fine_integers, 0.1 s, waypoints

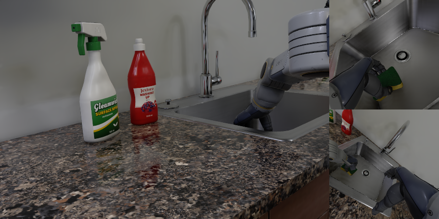R 524 -303 1118, 0 0 -100, 100 0 0, 96, tips 15 -12 123, 21 106 124, 4 106 125, -13 107 122, -28 104 102. L 657 -129 831, -9 -17 -98, -99 14 6, 44, tips 16 -15 125, 21 -74 126, 4 -74 126, -12 -70 122, -27 -71 109. Camera 139 676 1160, 73 -65 -23, -68 -74 -6
52377,-30350,111810,-22196,-22223,37,9600,1496,-1202,12307,2111,10564,12424,395,10632,12533,-1254,10667,12163,-2813,10436,10223,65709,-12861,83131,19501,-22323,998,4443,1628,-1500,12466,2077,-7438,12573,401,-7448,12552,-1233,-7024,12218,-2750,-7066,10938

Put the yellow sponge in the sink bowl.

52389,-30280,111828,-22200,-22228,29,9600,1492,-1200,12307,2112,10562,12425,393,10631,12533,-1256,10665,12164,-2815,10434,10224,65702,-12834,79312,20084,-21931,1318,2850,1540,-2201,12383,2078,-7153,12463,374,-7228,12491,-1298,-6874,12127,-2712,-7037,10931
